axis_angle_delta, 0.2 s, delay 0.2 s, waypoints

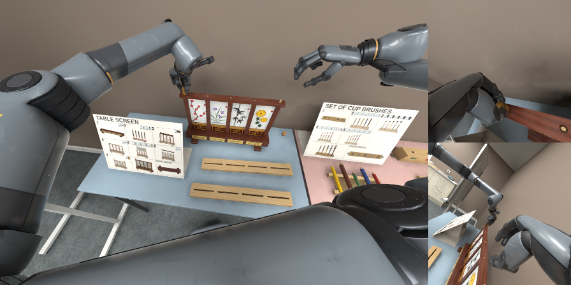R 499 -402 453, 24 43 -87, 44 75 49, 31, tips 17 23 124, 26 70 124, 6 70 124, -13 40 67. L 707 -2 333, 6 2 -100, -91 -42 -6, 11, tips 17 -32 124, 25 -59 125, 6 -60 124, -14 -43 56. Base. Head -12 55. Camera 120 -15 723, 56 -12 -82, -21 -98 0

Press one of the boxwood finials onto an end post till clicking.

right position: 0.0 0.1 0.0; rotation: 0.39 0.91 0.15 0.3; thumb: 0.0 0.0 0.0; index: 0.0 0.0 0.0; ring: 0.0 0.0 0.0
left position: 0.0 0.1 -1.1; rotation: -0.40 0.37 -0.84 0.6; gripper: 0.0; thumb: 0.1 -0.8 -0.3; index: 0.0 0.6 -0.2; middle: 0.0 0.2 -0.1; ring: 0.0 0.1 0.1
base: 0.0 0.0 0.0
